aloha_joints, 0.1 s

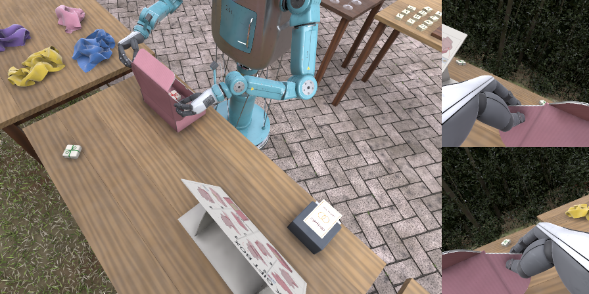R joints 26 38 -29 112 18 -41 100, 579 -165 974, 46 77 -44, 86 -51 0, 0, tips 14 40 123, 21 52 125, 4 54 125. L joints 27 33 -28 109 21 -41 93, 585 143 973, 42 -79 -45, -88 -47 0, 0, tips 14 -39 124, 21 -51 125, 4 -53 125. Torso joints 314. Base. Camera 948 681 1669, -42 -36 -83, -71 71 4
[0.471, 0.581, -0.486, 1.905, 0.371, -0.722, 1.618, 0.00, 0.014, -0.039, 0.124, 0.021, -0.051, 0.125, 0.004, -0.053, 0.125, 0.450, 0.667, -0.498, 1.949, 0.322, -0.711, 1.743, 0.00, 0.014, 0.040, 0.123, 0.021, 0.052, 0.125, 0.004, 0.054, 0.125, 0.314, 0.000, 0.000, 0.000]

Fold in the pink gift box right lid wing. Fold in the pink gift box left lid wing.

[0.379, 0.414, -0.430, 1.998, 0.060, -0.889, 1.736, 0.00, 0.017, -0.056, 0.117, 0.020, -0.040, 0.120, 0.005, -0.046, 0.122, 0.357, 0.500, -0.438, 2.038, 0.031, -0.888, 1.848, 0.00, 0.017, 0.055, 0.117, 0.020, 0.040, 0.120, 0.005, 0.046, 0.122, 0.315, 0.000, 0.000, 0.000]
